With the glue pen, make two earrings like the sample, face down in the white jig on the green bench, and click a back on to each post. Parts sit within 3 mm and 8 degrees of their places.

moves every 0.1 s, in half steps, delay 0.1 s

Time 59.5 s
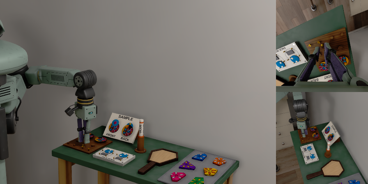C517 R452680677500600500441500581014e377631725

hold
R500502500500500500495
R500506500
R500512500
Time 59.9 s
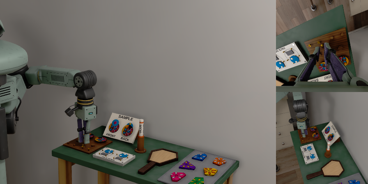C517 R452680677500600500441500581010e377631725

R500516500
R500518500
R500512502
hold
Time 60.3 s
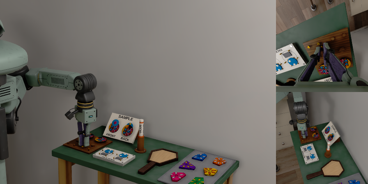C517 R452684677500600500441500581008e377632726

hold
R500500500498500500492
hold
R500500500500500500500
